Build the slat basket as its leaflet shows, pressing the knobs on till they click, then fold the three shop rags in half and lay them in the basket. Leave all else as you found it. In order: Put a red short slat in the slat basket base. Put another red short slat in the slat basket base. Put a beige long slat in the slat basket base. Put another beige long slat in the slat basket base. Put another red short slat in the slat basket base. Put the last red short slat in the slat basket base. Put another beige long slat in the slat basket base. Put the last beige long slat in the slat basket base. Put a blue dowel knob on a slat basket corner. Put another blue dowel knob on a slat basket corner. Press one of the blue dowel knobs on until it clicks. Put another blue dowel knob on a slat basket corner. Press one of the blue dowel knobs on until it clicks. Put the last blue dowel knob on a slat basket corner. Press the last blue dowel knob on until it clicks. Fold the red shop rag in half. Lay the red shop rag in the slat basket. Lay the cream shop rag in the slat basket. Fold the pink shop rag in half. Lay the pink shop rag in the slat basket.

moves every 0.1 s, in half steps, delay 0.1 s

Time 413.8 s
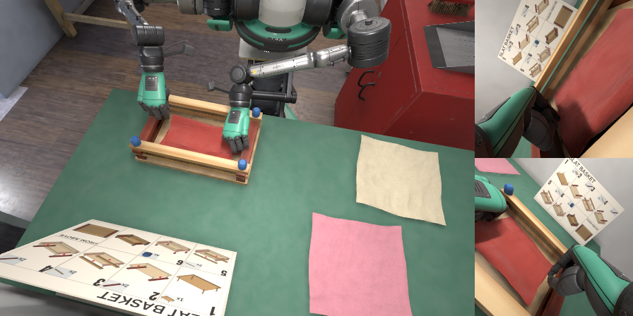C562 R453650368501600501497501400000t514540623i518551625m507544568r490541561l478540555e415617467 L507668349523594474538516591000t521456580i518454624m506456574r490460566l478462560e588600386

hold
Li499497501
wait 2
L501500502
L503500505502500499500
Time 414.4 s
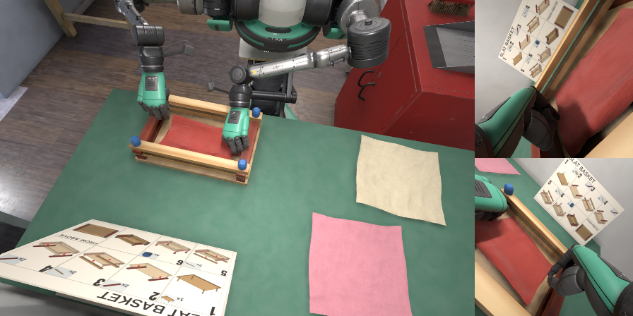C562 R453650368501600501497501400000t514540623i518551625m507544568r490541561l478540555e415617467 L506668348522594474538516591000t521456580i517451625m506456574r490460566l478462560e588600386

L501500509504500499500
L501500511507500498500i500501500
L502502513507500498500e499494502
L502502513507500498500i500502499
